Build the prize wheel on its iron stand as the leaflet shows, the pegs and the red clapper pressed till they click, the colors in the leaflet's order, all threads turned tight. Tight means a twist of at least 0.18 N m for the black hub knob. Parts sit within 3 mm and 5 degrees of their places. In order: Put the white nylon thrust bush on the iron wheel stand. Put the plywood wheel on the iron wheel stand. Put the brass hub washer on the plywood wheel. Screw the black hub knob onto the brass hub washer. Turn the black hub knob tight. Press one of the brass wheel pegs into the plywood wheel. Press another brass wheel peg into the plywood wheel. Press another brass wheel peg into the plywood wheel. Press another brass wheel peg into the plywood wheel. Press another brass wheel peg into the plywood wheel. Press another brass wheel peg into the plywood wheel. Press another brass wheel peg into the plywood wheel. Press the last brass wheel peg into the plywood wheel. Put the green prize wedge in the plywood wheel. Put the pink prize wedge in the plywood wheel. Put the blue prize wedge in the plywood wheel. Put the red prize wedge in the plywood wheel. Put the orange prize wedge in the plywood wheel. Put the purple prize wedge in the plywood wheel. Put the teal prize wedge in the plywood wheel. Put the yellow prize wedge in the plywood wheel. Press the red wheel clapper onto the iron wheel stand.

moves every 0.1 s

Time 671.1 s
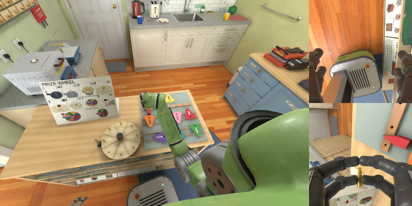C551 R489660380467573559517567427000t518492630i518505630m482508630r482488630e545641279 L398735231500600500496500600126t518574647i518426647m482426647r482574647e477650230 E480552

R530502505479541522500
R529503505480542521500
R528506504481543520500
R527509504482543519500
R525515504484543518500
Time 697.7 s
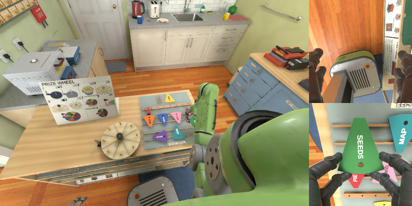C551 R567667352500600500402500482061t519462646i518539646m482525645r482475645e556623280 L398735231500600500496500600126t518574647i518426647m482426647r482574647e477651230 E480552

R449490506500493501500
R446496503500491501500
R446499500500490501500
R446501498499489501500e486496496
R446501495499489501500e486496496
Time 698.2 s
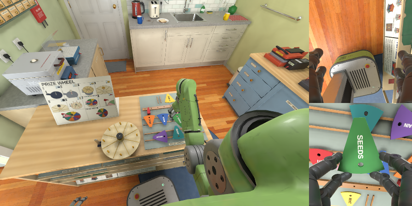C551 R539664353500600500406500467061t519462646i518539646m482525645r482475645e551622281 L398735231500600500496500600126t518574647i518426647m482426647r482574647e477650230 E480552

R447501491500488501500e486497496
R448502485500488501500e487499494
R450501480500489501500e487499493
R450501480500489501500e486499497
R450502482500489501500r500504500e483498503
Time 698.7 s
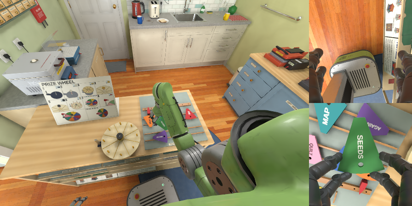C551 R511664345501600500414501449061t519462646i518539646m482525645r482475645e546622279 L398735231500600500496500600126t518574647i518426647m482426647r482574647e477650230 E480552

R448502488500489501500
R447501493499489501500
R446501496499488501500
R446501496500488501500
R446501495500489502500
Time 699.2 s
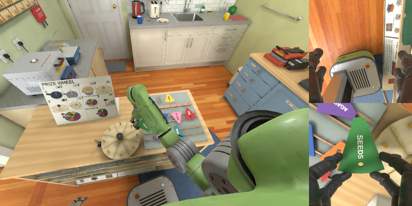C551 R482664341501600500427501432061t519462646i518539646m482525645r482475646e535621285 L398735230500600500496500600126t518574647i518426647m482426647r482574647e477650230 E480552

R446500495500489502500
R447500495500489501500
R447500496501489501500
R446500496500491502500
R447501496500494502500
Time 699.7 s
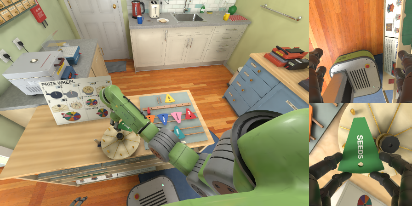C551 R454665339501600499440500420061t519462646i518539646m482525645r482475646e517617293 L398735231500600500496500600126t518574647i518426647m482426647r482574647e478650230 E480552

R449503495501496501500
R454506495
R467509496501499502500
R482511498
R495509499
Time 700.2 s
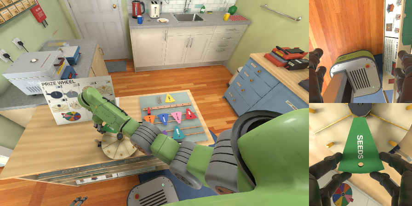C551 R433668337501600499443500418061t519462646i518539646m482525645r482475646e503613297 L399735230500600500496500600126t518574647i518426647m482426647r482574647e478650230 E480552

Ri501476495m501495500r501504499
R504500500500500501500
hold
hold
hold
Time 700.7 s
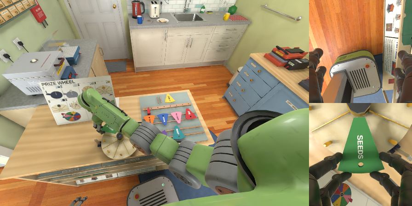C551 R432669337500600500444500417061t519462646i518539646m482525646r482475646e502613297 L399735230500600500496500600126t518574647i518426647m482426647r482574647e478650230 E480552

hold
R504500499
R504499498
hold
hold
hold
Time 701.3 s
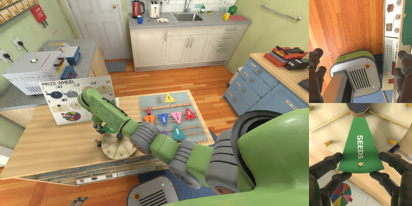C551 R432669337500600500444500417061t519462646i518539646m482525646r482475646e502613297 L399735230500600500496500600126t518574647i518426647m482426647r482574647e478650230 E480552

R504507499
R505514499
R505516499
R504514499500500500500
R503513499
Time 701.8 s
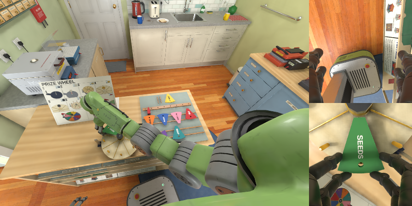C551 R432675337500600499444500417061t519462646i518539646m482525646r482475646e503616297 L399735230500600500496500600126t518574647i518426647m482426647r482574647e478650230 E480552

R503513498
R503511498
R504509499500500500500t499513498i501482497m501496499r501503500
R504505499t500504500i500494500m500499500r500501500
Rt500499500i500501500m500501500r500499500
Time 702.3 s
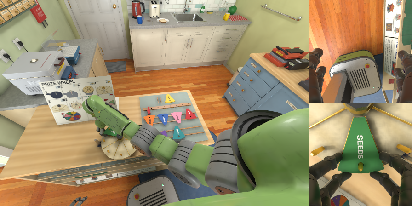C551 R433680337501600499443500418061t519462646i518539646m482525646r482475646e503617297 L399735230500600500496500600126t518574647i518426647m482426647r482574647e478650230 E480552

Rt500499500i500501500r500499500
Rt500498500i500502500m500502500r500498500
Rt500498500i500502500m500503500r500497500
Rt500495500i500505500m500509500r500491500
Rt499489500i500511500m500523500r500477500
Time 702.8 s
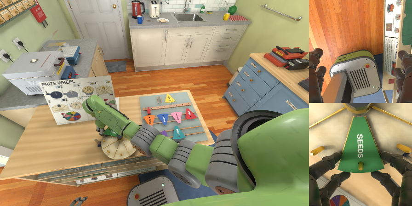C551 R432680337501600499443500418069t519458647i518543647m482528646r482471646e503617297 L399735230500600500496500600126t518574647i518426647m482426647r482574647e478650230 E480552

Rt499492500i500508500m500526500r500475500
Rt499497500i500504500m500519500r500483500
Rt500502500i500498500m500505500r500496500
Ri500496500m500497500r500503500
hold
Rm500497500
